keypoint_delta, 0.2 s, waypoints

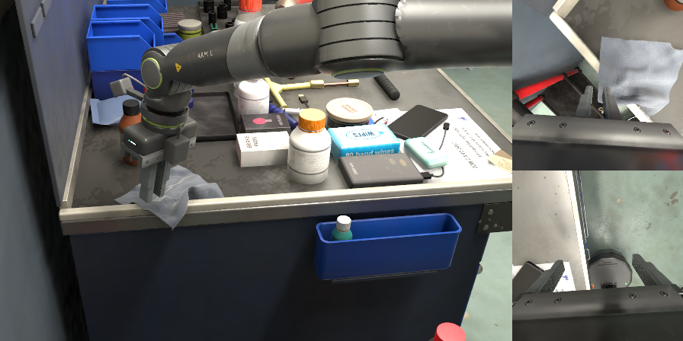R 548 503 1228, 0 100 0, 99 0 15, 110. L -150 536 753, -19 98 -2, 61 14 78, 16. Camera 1496, 1 55 84, 100 -3 0

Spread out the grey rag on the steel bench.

R500500500500500500500500500 L501499499
